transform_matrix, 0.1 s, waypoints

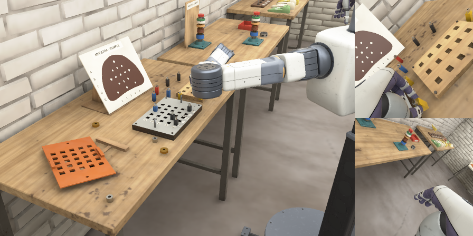R 398 -341 327, 0 0 -100, 88 -48 0, 96, tips 15 -12 123, 21 106 124, 4 106 125, -13 107 122, -28 104 102. L 467 373 72, 0 -1 -100, -92 -40 0, 2, tips 15 -34 124, 16 -59 126, 7 -43 69, -10 -40 61, -21 -40 55. Base. Camera -732 1107 726, 77 -40 -49, -46 -89 0
right matrix: 0.476 0.880 0.002 0.398 0.880 -0.476 0.000 -0.341 0.001 0.002 -1.000 0.327; gripper: 0.096; thumb: 0.015 -0.012 0.123; index: 0.021 0.106 0.124; middle: 0.004 0.106 0.125; ring: -0.013 0.107 0.122; little: -0.028 0.104 0.102
left matrix: 0.403 -0.915 0.004 0.467 -0.915 -0.403 -0.006 0.373 0.007 -0.001 -1.000 0.072; gripper: 0.002; thumb: 0.015 -0.034 0.124; index: 0.016 -0.059 0.126; middle: 0.007 -0.043 0.069; ring: -0.010 -0.040 0.061; little: -0.021 -0.040 0.055
base: 0.000 0.000 0.000

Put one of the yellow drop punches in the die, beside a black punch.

right matrix: 0.476 0.880 0.003 0.398 0.880 -0.476 0.000 -0.340 0.001 0.003 -1.000 0.328
left matrix: 0.518 -0.855 -0.001 0.429 -0.855 -0.518 -0.001 0.458 0.000 0.002 -1.000 0.113; gripper: 0.000; thumb: 0.016 -0.044 0.121; index: 0.018 -0.048 0.123; middle: 0.007 -0.043 0.065; ring: -0.010 -0.041 0.057; little: -0.021 -0.041 0.052
base: 0.000 0.000 -0.001
